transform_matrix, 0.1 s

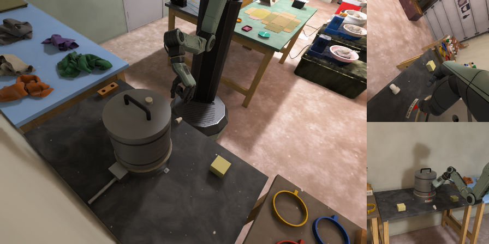R 613 -140 189, 35 -27 -90, 45 89 -9, 27, tips 20 25 149, 20 88 150, 8 52 90, -13 49 80. Base. Camera 1261 -72 816, -63 -3 -78, -14 99 8
matrix: -0.821 0.455 0.346 0.613 0.377 0.886 -0.271 -0.140 -0.430 -0.092 -0.898 0.189; gripper: 0.027; thumb: 0.020 0.025 0.149; index: 0.020 0.088 0.150; middle: 0.008 0.052 0.090; ring: -0.013 0.049 0.080
base: 0.000 0.000 0.000

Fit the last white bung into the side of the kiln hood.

matrix: -0.857 0.464 0.225 0.612 0.430 0.883 -0.185 -0.139 -0.284 -0.062 -0.957 0.173; gripper: 0.026; thumb: 0.020 0.024 0.149; index: 0.019 0.088 0.150; ring: -0.013 0.048 0.080
